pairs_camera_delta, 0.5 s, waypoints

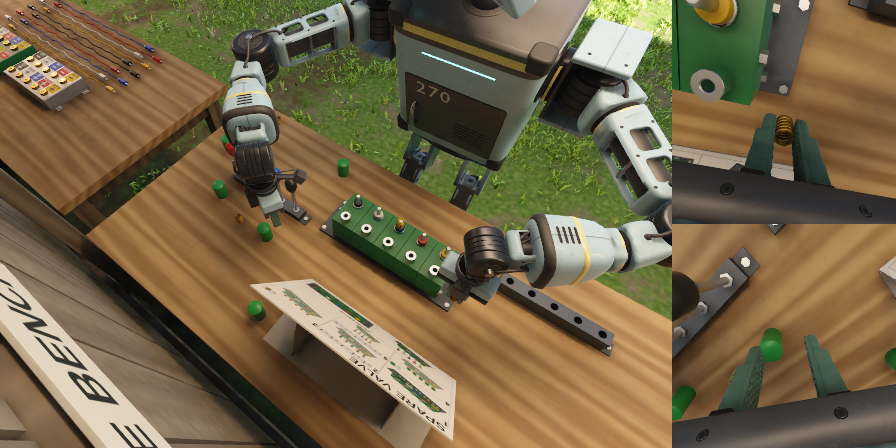R -158 -23 925, 4 52 85, 40 77 -49, 40. L 271 160 823, 3 53 85, 80 50 -34, 17. Base. Camera 904, -3 -52 -85

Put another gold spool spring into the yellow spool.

R: position x=-101 y=-16 z=+68 rotation rx=+0.4 ry=+5.5 rz=+8.9 | L: position x=-10 y=-116 z=+5 rotation rx=+0.4 ry=+0.1 rz=-0.1 grip=-17
